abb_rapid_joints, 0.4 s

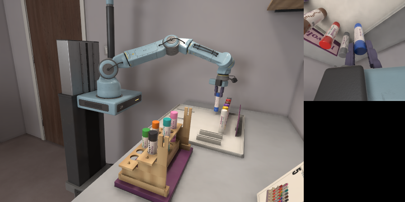R joints -36 65 -44 57 17 84 93, 700 213 129, 0 0 -100, -86 50 0, 25. Torso joints 590. Base. Camera 768 -894 382, -40 87 -28, 90 43 4
MoveAbsJ [-35.9,65.0,-44.1,57.4,17.4,84.5,93.4], vmax, fine, tool0;
g_MoveTo 24.7;
Set_torso [590.2];
Set_base [0.0,0.0,0.0];

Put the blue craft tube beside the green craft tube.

MoveAbsJ [-33.9,56.4,-42.2,73.2,17.3,75.8,80.2], vmax, fine, tool0;
g_MoveTo 0.0;
Set_base [0.0,-0.2,0.0];
